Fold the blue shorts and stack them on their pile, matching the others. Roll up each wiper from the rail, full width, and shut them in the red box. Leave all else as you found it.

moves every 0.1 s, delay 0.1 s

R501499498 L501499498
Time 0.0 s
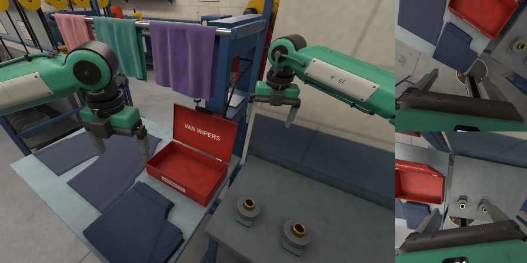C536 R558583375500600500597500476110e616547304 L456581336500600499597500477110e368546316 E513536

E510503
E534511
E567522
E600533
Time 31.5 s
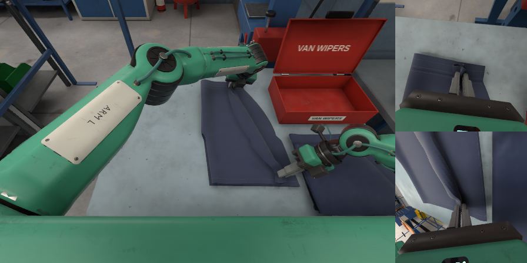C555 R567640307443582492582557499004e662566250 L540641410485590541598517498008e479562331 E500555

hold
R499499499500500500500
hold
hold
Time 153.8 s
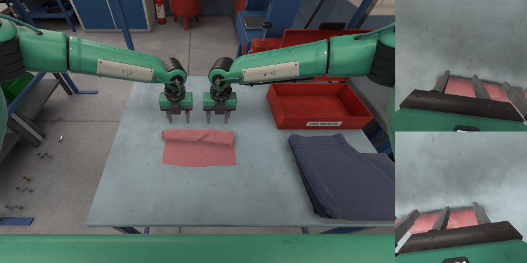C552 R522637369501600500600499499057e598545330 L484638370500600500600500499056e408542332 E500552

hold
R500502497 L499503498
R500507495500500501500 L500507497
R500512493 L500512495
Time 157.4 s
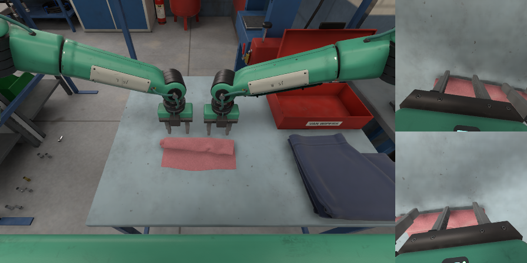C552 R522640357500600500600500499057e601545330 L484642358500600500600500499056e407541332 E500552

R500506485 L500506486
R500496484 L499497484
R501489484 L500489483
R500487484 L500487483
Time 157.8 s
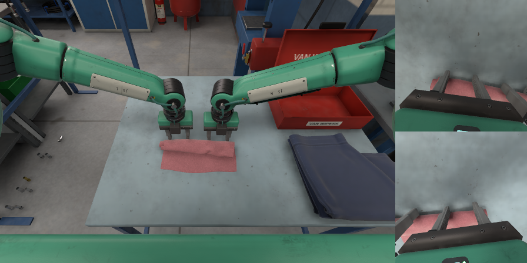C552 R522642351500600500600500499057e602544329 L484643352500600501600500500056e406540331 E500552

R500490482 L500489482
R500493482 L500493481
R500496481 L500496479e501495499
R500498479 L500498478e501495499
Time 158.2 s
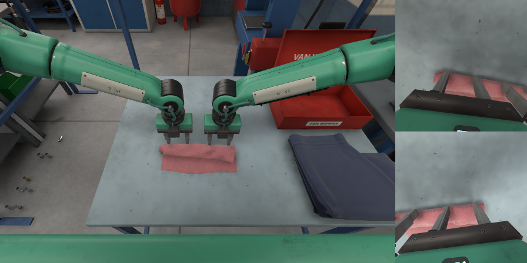C552 R522638344500600500600500499057e604542328 L484639345500600501600500500056e404537330 E500552

R500499478e500497499 L500499477e501497500
R501500480e499497500 L500500479
R500498485 L500498483
R500492491 L500492490
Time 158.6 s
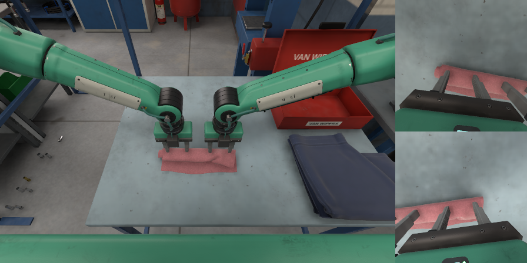C552 R522638336500600500600500499057e604541328 L484639336500600501600500500056e404535330 E500552

R500485498 L500486498
R500485508 L500486508
R500490515 L499490515
R500495519 L499495520
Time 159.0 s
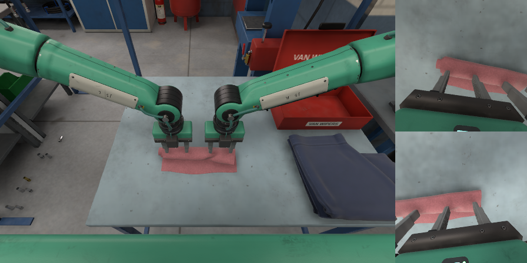C552 R522633337500600500600500499057e605538327 L484635337500600501600500500056e403533329 E500552

R500498519 L500498520
R499501516 L501501518
R500504513 L500504514
R500507509 L500507510
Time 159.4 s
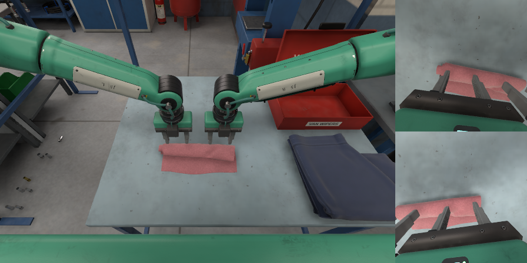C552 R522633345500600500600500499057e604540327 L484635346500600501600500500056e403535330 E500552

R500508506 L500508506
R500506503 L500505502
R500502500
hold
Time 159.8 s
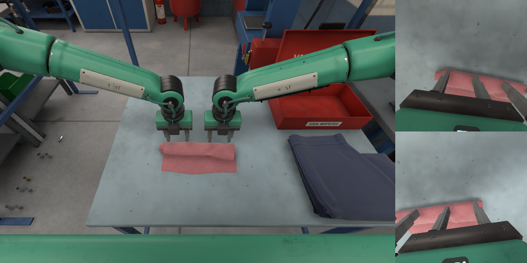C552 R522636347500600500600500499057e604542328 L484638348500600500600500499056e404537330 E500552

L500499499
L500500500
R499501504 L500502505
R499504509 L500504510
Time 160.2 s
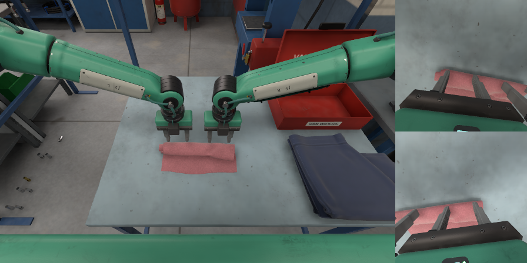C552 R522636348500600500600500499057e603542328 L484638348500600501600500500056e404537330 E500552

R499509510 L499509510499501500500e506506503
R500512507500500501500e496507503 L499512506e506508503
R500510497 L500510497
R500505487 L500506488
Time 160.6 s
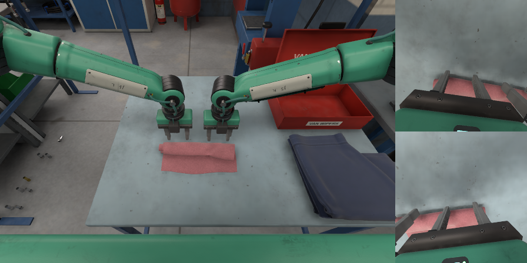C552 R522640351500600500600500499057e602543329 L484641352500600500600500499056e406539331 E500552

R500498481 L500499481
R501493481 L500493480
R500493480 L500493480
R500496479 L499497478
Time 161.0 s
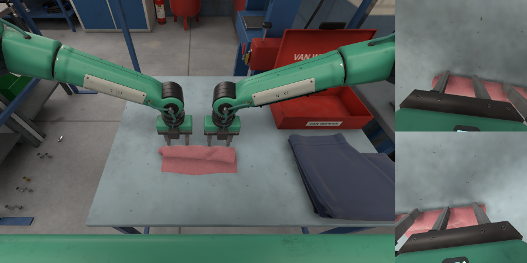C552 R522640344499600500600501499057e604542328 L484641345500600500600500499056e404538331 E500552

R500498477 L499499476
R500499476 L500499475
R500500477 L500499475e503496500
R501500479 L500499477
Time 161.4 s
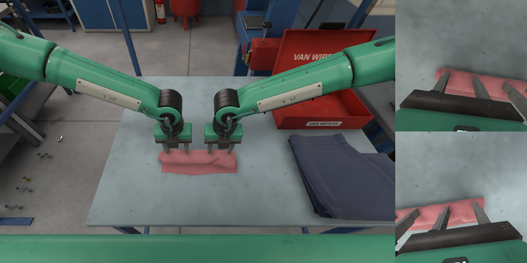C552 R521639335499600500600501499057e604542328 L483641335500600500600500499056e404536330 E500552

R501498483 L500498481
R500496487e497495500 L500497486
R499489494e498491499 L500490494
R499484501 L500484501
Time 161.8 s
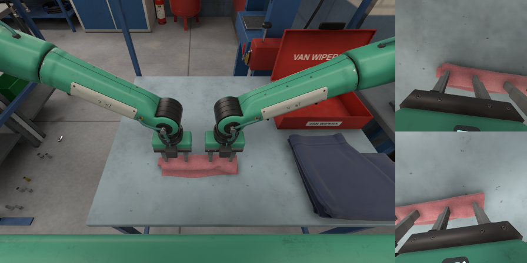C552 R521638329499600500600501499057e604540328 L483640328500600500600500499056e404535330 E500552

R500485510 L500485510
R501490517 L500490517
R500495520 L500495521
R500498521 L500498521
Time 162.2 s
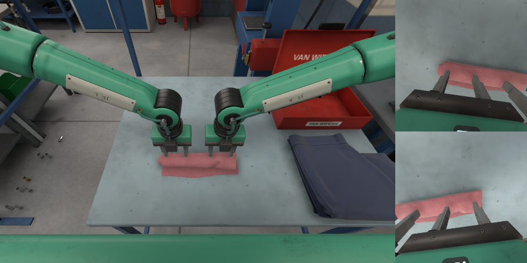C552 R522633334499600500600501499057e605538327 L483635334500600500600500499056e403533329 E500552

R500502518 L500501519
R500504515 L500503516
R499507510 L500507511
R499508506 L500509506
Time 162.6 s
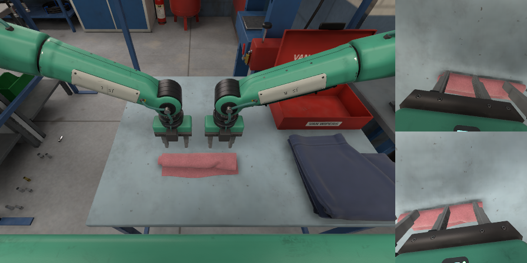C552 R522634341499600500600501499057e605540327 L483636342500600500600500499056e403535330 E500552

R500506502 L500506502
hold
hold
hold
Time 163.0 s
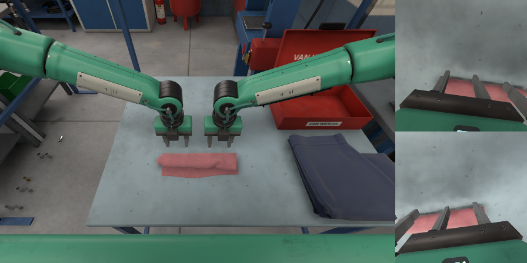C552 R521637342499600500600501499057e604541328 L483638343500600500600500499056e403537330 E500552

R500503499 L500503497
R500507498500500499500 L500507495500500501500
R500511494 L500512492e506503503
R500512491 L500513490e506505503
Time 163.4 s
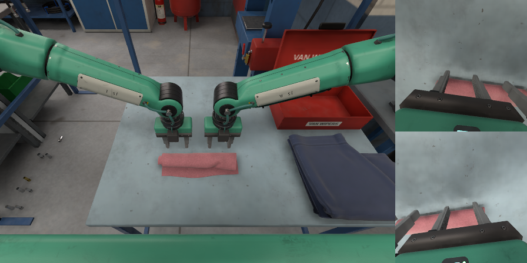C552 R521639342500600500600500499057e603543328 L484640342500600500600500499056e405537331 E500552

R501506487 L500505486501499500500
R500496483e501495499 L500496483
R500491481e499492499 L500492481
R500492480 L500492480
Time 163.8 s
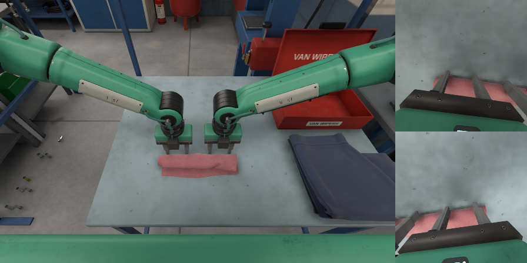C552 R521640336500600500600500499057e603541328 L483641336500600501600500500056e405536330 E500552

R500496479 L500495479
R500499478 L500499478
R500499477 L500500476
R500499476 L500500475
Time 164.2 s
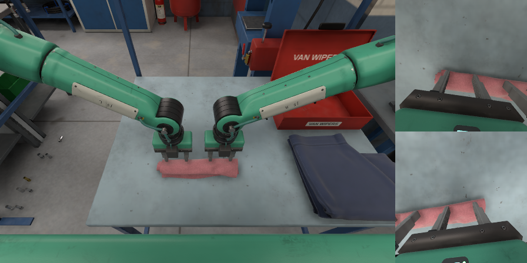C552 R521639328500600500600500499057e604541328 L483640327500600501600500500056e405536330 E500552

R500499476 L500500477
R500499479 L500499479
R500497484 L500497484
R500493489 L500493489
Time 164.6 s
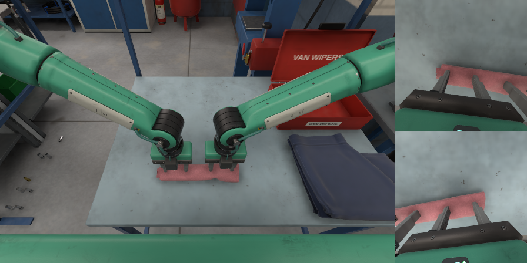C552 R521639319500600500600500499057e603541328 L483640318500600501600500500056e406536331 E500552

R500488497e500490497 L500488497e499490497
R500485505 L500485504
R500487512 L500487512
R500492517 L500492517
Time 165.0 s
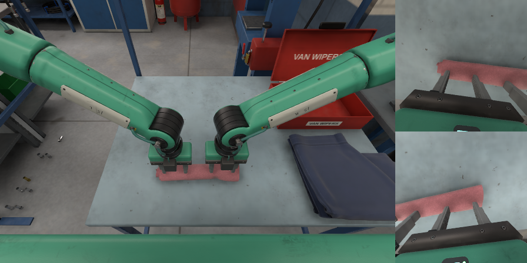C552 R521633319500600500600500499057e604537327 L483635318500600501600500500056e405531329 E500552

R500497520 L500496521
R500499521 L500499521
R500501518 L500501518
R500504515 L500504515
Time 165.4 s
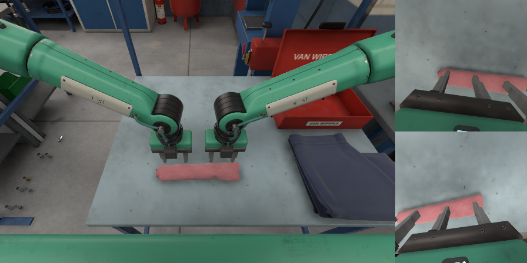C552 R521632328500600500600500499057e605537327 L484634327500600500600500500056e403532329 E500552

R500507510 L500507510
R500508506 L500509506
R500506502 L500506502
Le503499501
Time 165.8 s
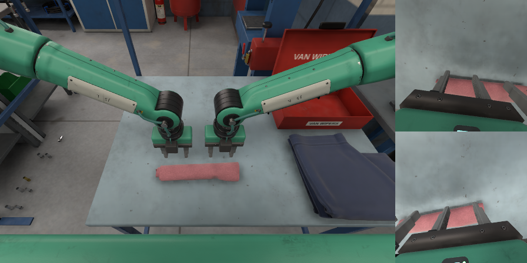C552 R522635332500600500600500499057e605540327 L484637331500600500600500499056e404534330 E500552

hold
hold
R500503499 L499503498
R499507499 L499507496
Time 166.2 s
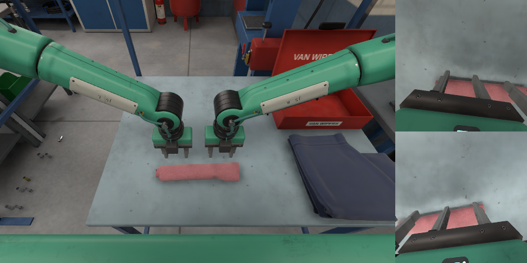C552 R522636332500600500600500499057e604540328 L484637331500600500600500499056e404534330 E500552

R499513496 L499512493500501500500
R500514493e496507503 L500514491
R500508488 L500508487
R500498485 L500498484
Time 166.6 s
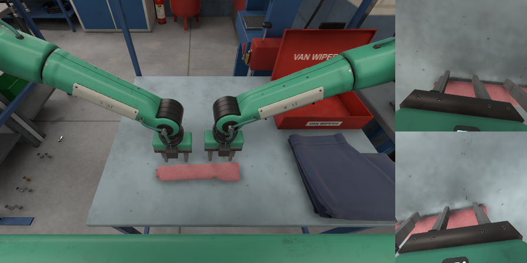C552 R521641330500600500600500499057e603542328 L483643328500600500600500499056e405537331 E500552

R500492483 L500491483
R500490483 L500490483
R500493482 L500493482
R500496480 L500497481499500500500
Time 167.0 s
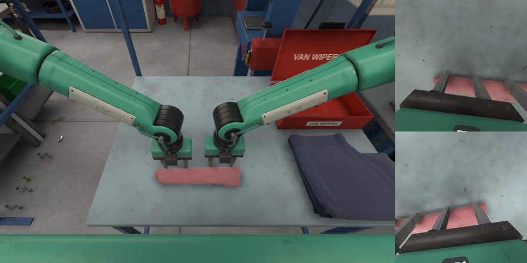C552 R521638324500600500600500499057e604541328 L483640322500600501600500499056e405535330 E500552

R500498478 L500499481
R500499477 L500500481e503499502
R500500478 L500500482e503499502
R500499481 L500499484e503499501
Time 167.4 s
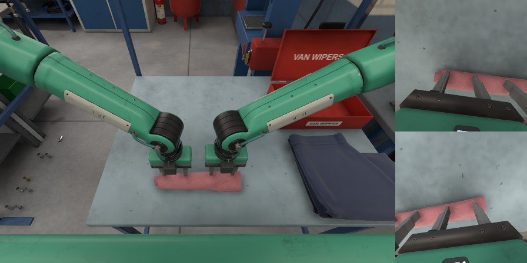C552 R521638315500600500600500499057e602541329 L483640314500600500600500499056e407535331 E500552

R500495486 L499494487
R500489491 L500489492
R500485498e502488497 L500485498
R500485504e503487496 L500485503
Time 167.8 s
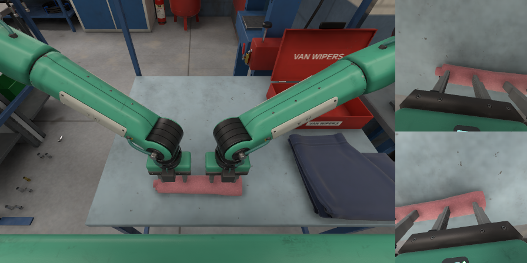C552 R521635310500600500600500499057e602538328 L483636310500600500600500499056e407532330 E500552

R500487508 L500487506
R500491508 L500491507
R500495505 L500495505
hold
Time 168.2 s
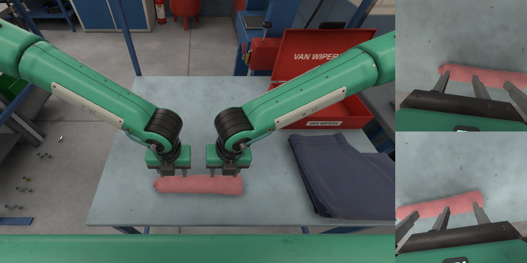C552 R521630313500600500600500499057e604535327 L483631313500600500600500499056e405529329 E500552

hold
hold
R499499499500504500520 L497498499500500498474
R498498498500508500500 L494497499500500496500
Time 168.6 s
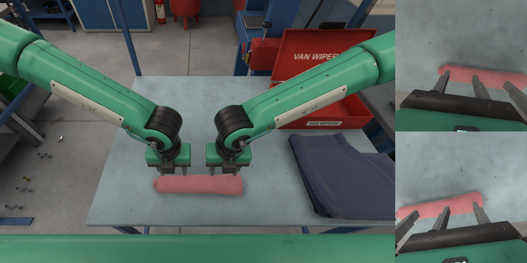C552 R521630313500600500600500497060e604535327 L483631313501600500600499499048e403530328 E500552

R496498497501512500500 L490495499501500494500
R495497497501515500500 L488494499501500493500
R495497497500517500500 L487494499500500493500
R495498498500518500500 L487494499500500493500
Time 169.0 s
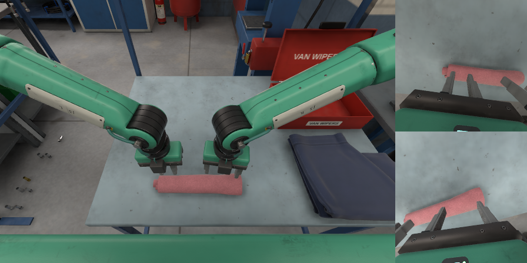C552 R520629313500600500597500476077e602536328 L478629313510599500599490499030e391531323 E500552

R495499498500518500500 L487495499500500492500e467503480
R495498497500518500500 L487496499500500492500
R495498497500518500500 L487496499500500493500
R494499497500517500500e493499503 L488497499500500493500
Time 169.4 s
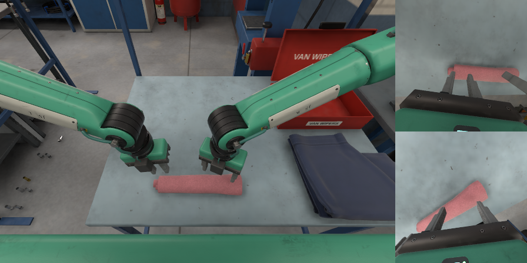C552 R517629312500600500587500451077e600536329 L473628313521598500598479499030e378533314 E500552

R494499497501517500500 L488498499500499491500
R494499497501518500500 L489499499500498490500
R494500497500518500500 L489499499499498490500e466521470
R493501498500517500500 L489499499499498490500e467527467
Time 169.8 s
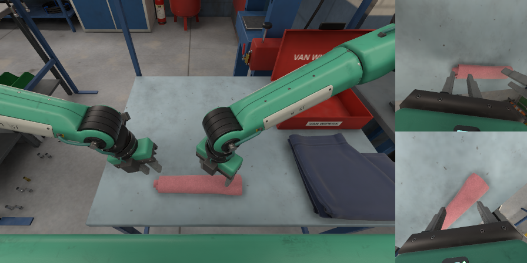C552 R515629311500600500572500430077e597537330 L468627313535594499594465501030e364539303 E500552

R493501498500517500500 L489500498499498490500
R493500497500518500500 L489501498498498490500
R493501497500518501500 L490500498499498489500
R493502497500517501500 L490501498499497489500
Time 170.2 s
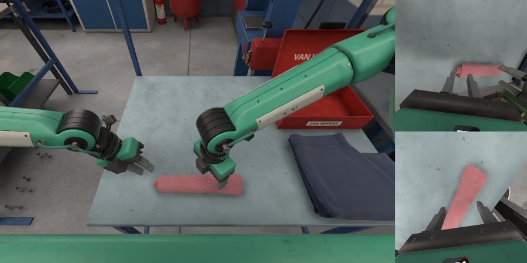C552 R511629311500600500551500414077e594538331 L463628313549587499587451505030e353547289 E500552

R492502497500517500500 L489502498499497490500
R492502498500518500500e488501503 L489502498498498490500
R492503498501518500500e490502504 L490502498498498489500
R492503498501517500500e491504504 L490503499499498489500
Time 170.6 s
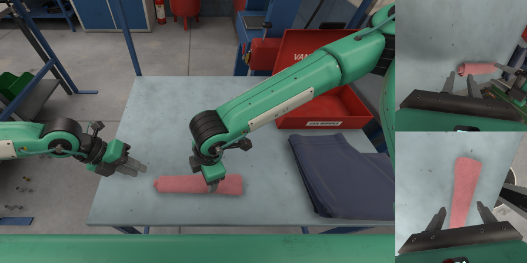C552 R508631310500600500528500404077e590539333 L459629312562578499578438509030e346553275 E500552

R492503498500517500500e490506503 L490504498499498490500
R492503498500517500500 L491504498499498490500
R493502497500514500500 L493503498499498492500
R495502498500510501500 L495502498499498494500
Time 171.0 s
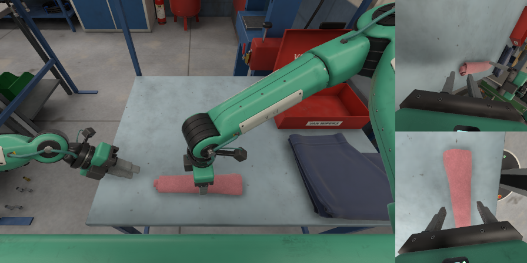C552 R504632309501600500504500400077e586541334 L455630312573569499568428513030e343557265 E500552

R498501499500505501500 L498501499500499497500
hold
L501499499
hold
hold
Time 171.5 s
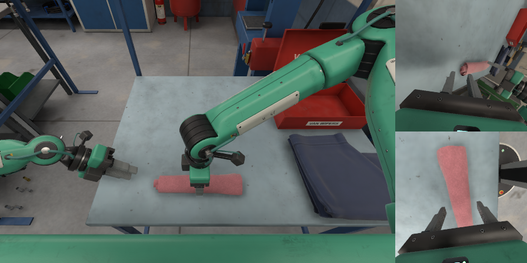C552 R503633309500600500500500400077e585542335 L454631312574567500566426513030e342558263 E500552

hold
L502499499
L503499498
hold
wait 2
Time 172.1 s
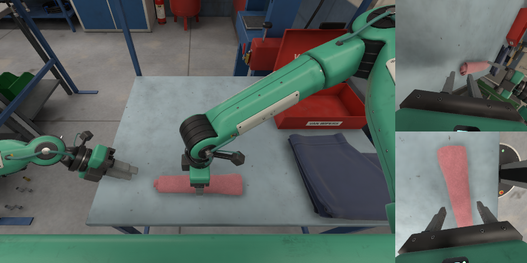C552 R503633309500600500500500400077e585542335 L454631311574567500566426513030e342558264 E500552

R501506499
R501513500500501500500
R501517500
R501517499
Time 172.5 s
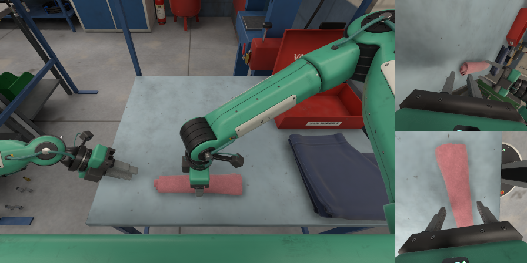C552 R503637310500600500499500400077e585545335 L454631311574567500566426513030e342558264 E500552

R501516499501500500500
R501515499
R501509500
hold
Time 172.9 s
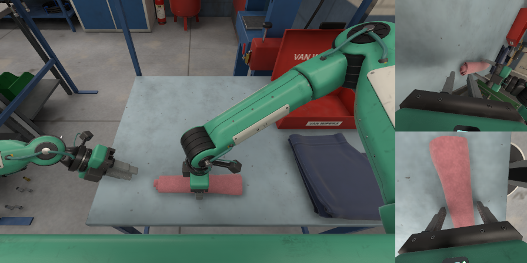C552 R503643310500600501499501400077e583550336 L454631311574567500566426513030e342558264 E500552

R501499499
hold
R501499499500500500497
hold
R501499499500500500497
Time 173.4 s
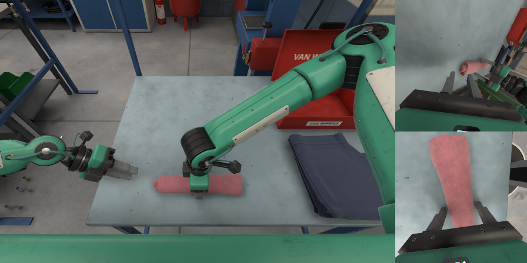C552 R503643310500600501499501400074e583550336 L454631311574567500566426513030e342558264 E500552

hold
R501500499500500500497
hold
R501500499500500500497
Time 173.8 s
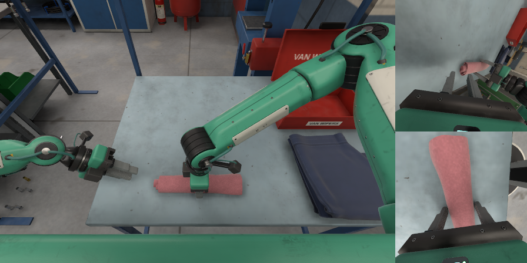C552 R504643310500600500499500400067e583550336 L454631311574567500566426513030e342558264 E500552

R501499499
R501499499500500500497
hold
R500499499500500500497
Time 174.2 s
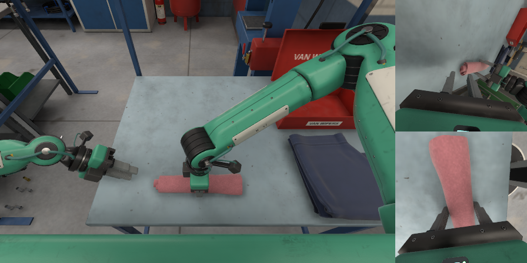C552 R504643310500600500499500400061e583550336 L454631311574567500566426513030e342558264 E500552

hold
R501499499500500500497
hold
R501500499500500500497
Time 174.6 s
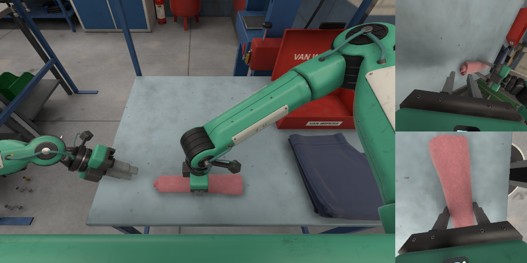C552 R504643310501600500499500400055e583550336 L454631311574567500566426513030e342558264 E500552

hold
R501499499500500500497
R501499499
R501499499501500501497
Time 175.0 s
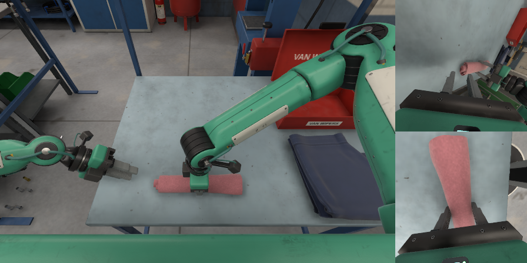C552 R504643310501600500499500400049e583550336 L454631311574567500566426513030e342558264 E500552

hold
R501500499500500500497
hold
R500499500500500500497
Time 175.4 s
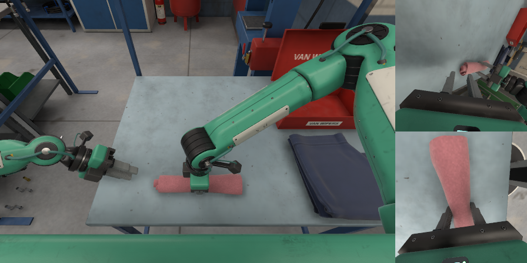C552 R503643310500600500499500400044e583550336 L454631311574567500566426513030e342558264 E500552

R501499499
R501499499500500500497
R501500499
R501500499500500500497
